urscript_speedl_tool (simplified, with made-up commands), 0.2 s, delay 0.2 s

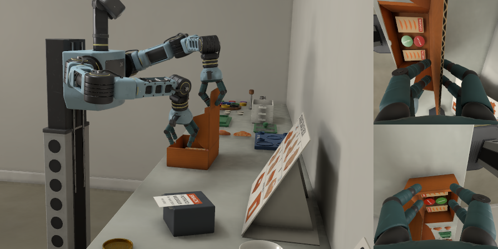R -8 385 1657, 7 95 30, -94 -3 33, 52, tips 18 -34 131, 19 34 131, -19 34 131, -19 -34 131. L 110 253 1749, 12 99 -4, 96 -13 -23, 15, tips 19 15 131, 19 -16 131, -19 -17 130, -19 14 131. Base. Camera 502, 0 19 98, 100 -2 0

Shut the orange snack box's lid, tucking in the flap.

right: speedl(in_tool([0.024, -0.001, 0.078, 0.00, -0.01, -0.02]), a=5)
right: rq_move(135)
right: set_thumb([0.000, 0.000, 0.000])
right: set_index([0.000, 0.000, 0.000])
right: set_middle([0.000, 0.000, 0.000])
right: set_ring([0.000, 0.000, 0.000])
left: speedl(in_tool([-0.003, 0.005, -0.018, -0.31, 0.00, 0.00]), a=5)
left: rq_move(233)
left: set_thumb([0.000, -0.018, 0.000])
left: set_index([0.000, 0.023, -0.001])
left: set_middle([0.000, 0.019, -0.001])
left: set_ring([0.000, -0.021, 0.000])
set_base([0.000, 0.000, 0.00])
